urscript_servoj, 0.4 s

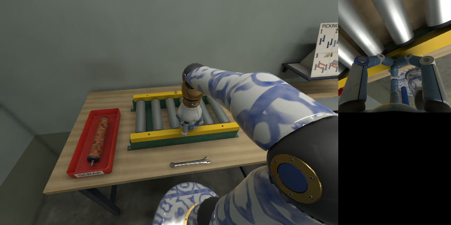R joints -31 -8 -26 117 -3 70 154, 370 13 98, 0 0 -100, -85 -53 0, 8, tips 0 -12 131, 10 6 132, -11 5 131. Torso joints 347. Base. Camera 21 139 555, 71 -10 -70, -14 -99 0
servoj([-0.5332, -0.1401, -0.4486, 2.0441, -0.0590, 1.2275, 2.6955])
rq_move(241)
set_thumb([0.000, -0.012, 0.131])
set_index([0.010, 0.006, 0.132])
set_middle([-0.011, 0.005, 0.131])
set_torso([0.347])
set_base([0.000, 0.000, 0.0000])

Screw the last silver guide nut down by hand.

servoj([-0.5302, -0.1380, -0.4402, 2.0434, -0.0611, 1.2276, 2.7435])
rq_move(255)
set_thumb([0.000, -0.006, 0.127])
set_index([0.002, -0.001, 0.125])
set_middle([-0.001, 0.001, 0.124])
set_base([0.000, 0.000, -0.0001])
